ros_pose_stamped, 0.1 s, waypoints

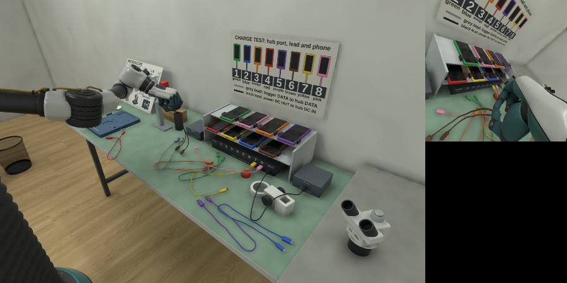R 311 -765 991, -6 -23 -97, -24 -94 24, 0, tips 17 39 107, 19 51 108, 7 45 63, -10 43 56, -22 42 51. Base. Camera -686 -744 1442, 84 -15 -52, -20 -98 -4
pose: {position: {x: 0.3106, y: -0.7655, z: 0.9912}, orientation: {x: 0.985, y: -0.122, z: -0.014, w: 0.119}}
gripper: {position: 0.0000}
thumb: {thumb_x: 0.0173, thumb_y: 0.0386, thumb_z: 0.1067}
index: {index_x: 0.0192, index_y: 0.0507, index_z: 0.1081}
middle: {middle_x: 0.0068, middle_y: 0.0450, middle_z: 0.0627}
ring: {ring_x: -0.0096, ring_y: 0.0426, ring_z: 0.0560}
little: {little_x: -0.0219, little_y: 0.0417, little_z: 0.0509}
base: {forward: 0.0000, left: 0.0000, turn_left: 0.000}

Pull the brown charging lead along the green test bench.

pose: {position: {x: 0.2951, y: -0.7266, z: 0.9590}, orientation: {x: 0.971, y: -0.125, z: -0.026, w: 0.202}}
thumb: {thumb_x: 0.0184, thumb_y: 0.0495, thumb_z: 0.1008}
index: {index_x: 0.0221, index_y: 0.0400, index_z: 0.1008}
middle: {middle_x: 0.0068, middle_y: 0.0451, middle_z: 0.0626}
ring: {ring_x: -0.0097, ring_y: 0.0428, ring_z: 0.0559}
little: {little_x: -0.0214, little_y: 0.0410, little_z: 0.0512}
